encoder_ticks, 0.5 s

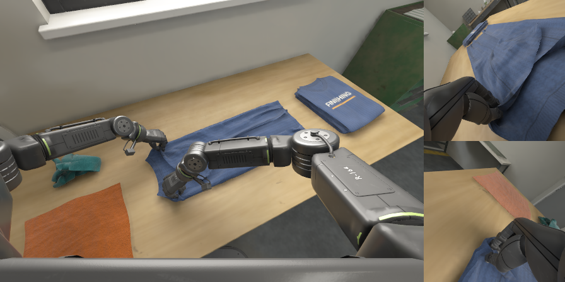R joints 62 10 -102 90 85 -44 -40, 332 123 814, 0 -1 -100, -41 91 -1, 0, tips 12 29 104, 18 40 105, 4 39 105, -10 38 103, -24 40 92. L joints 65 50 -97 82 109 -34 -53, 521 209 815, 0 0 -100, -41 91 0, 0, tips 13 -34 105, 18 -44 106, 3 -42 105, -11 -38 102, -23 -40 91. Torso joints 769. Base. Head 0 54. Camera 126 1 1429, 58 0 -81, 0 -100 0
2757,2161,890,3071,3017,1547,1590,0,12,29,104,18,40,105,4,39,105,-10,38,103,-24,40,92,2788,2619,947,2977,3291,1665,1446,0,13,-34,105,18,-44,106,3,-42,105,-11,-38,102,-23,-40,91,769,0,0,2048,2049,2667

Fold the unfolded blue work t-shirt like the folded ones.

2774,2178,904,3103,3030,1532,1599,0,17,63,85,15,20,93,4,30,99,-10,38,103,-23,39,92,2812,2631,942,3007,3271,1654,1485,0,18,-71,82,15,-20,94,4,-32,100,-11,-38,102,-23,-40,91,769,0,0,2048,2049,2667
